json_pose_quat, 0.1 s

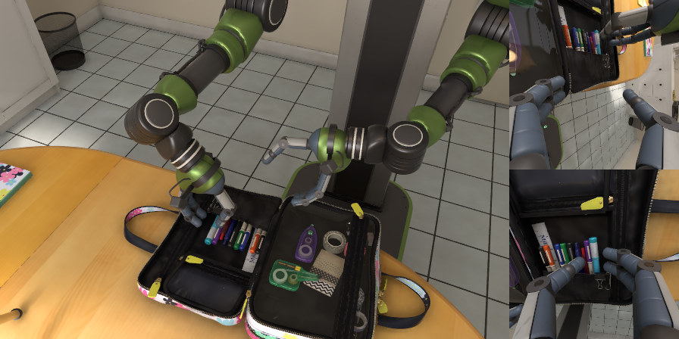R 582 -202 68, 6 10 -99, 8 -99 -10, 26, tips 0 -22 145, 12 21 146, -12 21 146. L 460 -92 111, 34 -66 -67, -17 -74 65, 85, tips 0 52 146, 12 -50 147, -12 -50 147. Camera 991 77 715, -63 -28 -72, -40 92 0
{"right": {"position": [0.582, -0.202, 0.068], "rotation": [0.050, -0.998, -0.038, -0.031], "gripper": 0.026, "thumb": [0.000, -0.022, 0.145], "index": [0.012, 0.021, 0.146], "middle": [-0.012, 0.021, 0.146]}, "left": {"position": [0.460, -0.092, 0.111], "rotation": [0.360, 0.913, -0.017, 0.194], "gripper": 0.085, "thumb": [0.000, 0.052, 0.146], "index": [0.012, -0.050, 0.147], "middle": [-0.012, -0.050, 0.147]}}

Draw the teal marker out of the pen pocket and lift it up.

{"right": {"position": [0.580, -0.202, 0.066], "rotation": [0.052, -0.998, -0.038, -0.025], "gripper": 0.006, "thumb": [0.000, -0.008, 0.140], "index": [0.012, 0.011, 0.143], "middle": [-0.012, 0.011, 0.143]}, "left": {"position": [0.460, -0.091, 0.111], "rotation": [0.366, 0.911, -0.015, 0.191], "middle": [-0.012, -0.051, 0.147]}}
